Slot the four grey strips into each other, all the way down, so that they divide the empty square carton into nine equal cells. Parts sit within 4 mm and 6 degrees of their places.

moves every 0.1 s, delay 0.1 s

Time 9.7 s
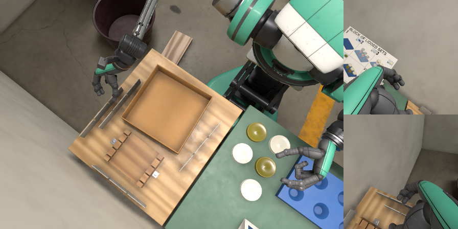C577 R441697319491576436416529547049t515514625i523578625m507578626r491540566l479539560e505654416 L574665258407536491493505600048t515485625i523422625m506423626r490460566l479461560e674706258

R483519498507504496500t500505500i500495500m500494500 Lt499496500i500505500m500506500
R483519497507504496500i500495500m500495500 Li500505500m500505500
R484520497507503495500t500506500i500495500m500495500 Lt500494500i500505500m500505500
R482523497508503495500i500495500m500495500 Lt500495500i500505500m500504500
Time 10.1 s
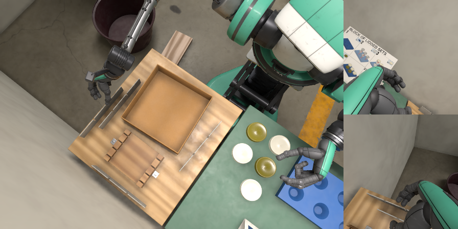C577 R434705319493583445421529554037t515519625i523571626m506571626r491540566l479539560e503652406 L574665258407536491493505600037t515481625i523429626m506430626r490460566l479461560e674706258

R480527496509504495500t500506500i500495500m500495500 Lt500495500i500505500m500505500
R481533496509504495500t499505500i500495500m500495500 Lt500494500i500504500
R484538496507503495500t499505500i500495500m500496500 Lt500494500i500503500
R489534498504502497500t500505500 Lt501492498i500504499m500504498r500500499l500500499
